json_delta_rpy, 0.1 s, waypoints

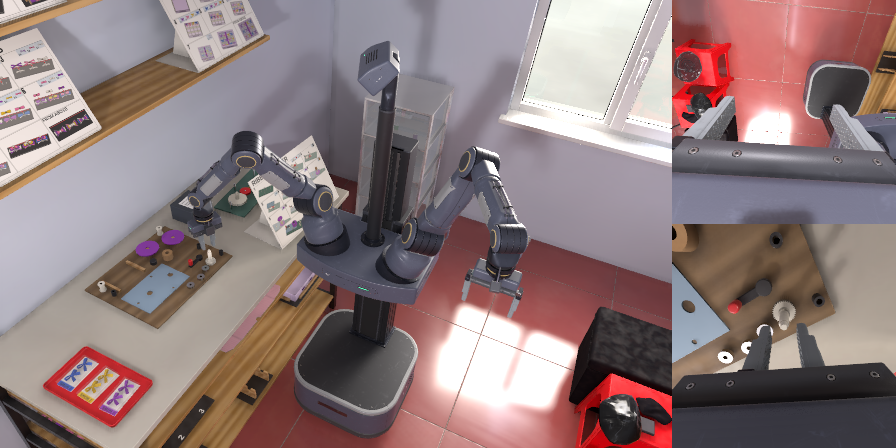R 250 -535 98, 0 0 -100, -90 44 0, 28. L 342 464 407, 0 0 -100, 0 -100 0, 110. Base. Camera 1375 497 1441, -70 -32 -64, -45 89 4

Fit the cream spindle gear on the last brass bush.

{"right": {"position": {"x": 0.0, "y": 0.0, "z": -20.0}}, "left": {"position": {"x": -0.1, "y": -0.1, "z": 0.0}, "rotation": {"roll": 0.0, "pitch": -0.1, "yaw": 0.0}}, "base": {"forward": 0.8, "left": 0.0, "turn_left": 0.0}}
